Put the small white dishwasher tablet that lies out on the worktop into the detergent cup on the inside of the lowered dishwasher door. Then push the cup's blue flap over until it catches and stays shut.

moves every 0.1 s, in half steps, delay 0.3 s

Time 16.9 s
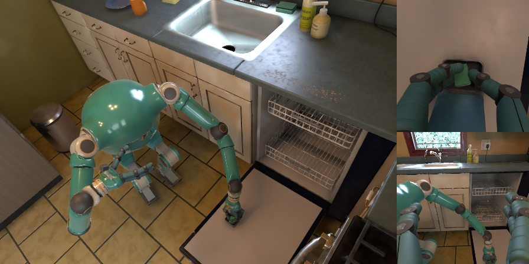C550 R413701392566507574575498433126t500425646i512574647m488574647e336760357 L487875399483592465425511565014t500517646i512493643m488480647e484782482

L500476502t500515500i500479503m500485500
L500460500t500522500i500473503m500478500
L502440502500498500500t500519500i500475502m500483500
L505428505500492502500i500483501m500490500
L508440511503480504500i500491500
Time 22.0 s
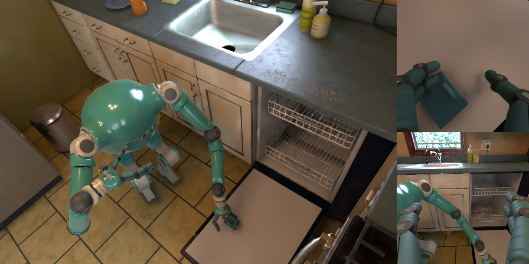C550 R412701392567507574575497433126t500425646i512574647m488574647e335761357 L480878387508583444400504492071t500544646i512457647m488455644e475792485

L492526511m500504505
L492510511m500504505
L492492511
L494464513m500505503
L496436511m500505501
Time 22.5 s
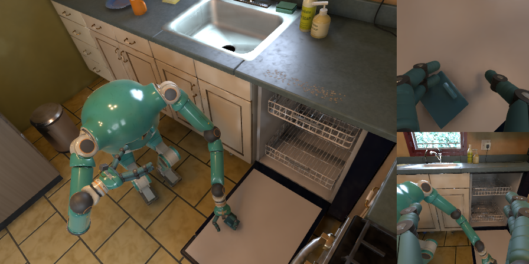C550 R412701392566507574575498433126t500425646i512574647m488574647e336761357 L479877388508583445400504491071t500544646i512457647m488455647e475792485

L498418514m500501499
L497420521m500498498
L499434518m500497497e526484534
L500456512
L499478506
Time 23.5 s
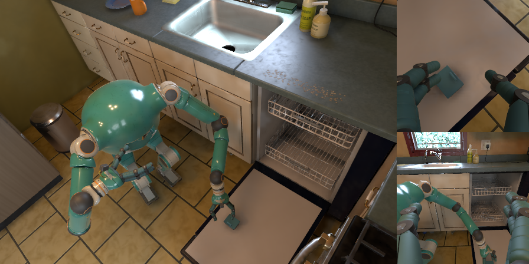C550 R413701392566507574575498433126t500425646i512574647m488574647e336760357 L478855394505584445400500492070t500544646i512457647m488457646e486786497

hold
hold
hold
hold
hold
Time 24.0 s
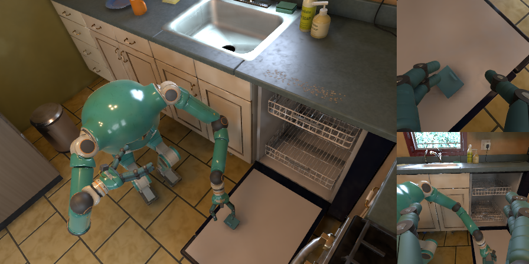C550 R413701392566507574575498433126t500425646i512574647m488574647e336760357 L478855394505584445400500492070t500544646i512457647m488457646e486786497

hold
hold
hold
hold
hold
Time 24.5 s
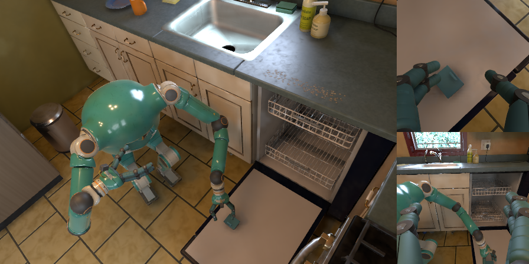C550 R413701392566507574575498433126t500425646i512574647m488574647e336760357 L478855394505584445400500492070t500544646i512457647m488457646e486786497

done
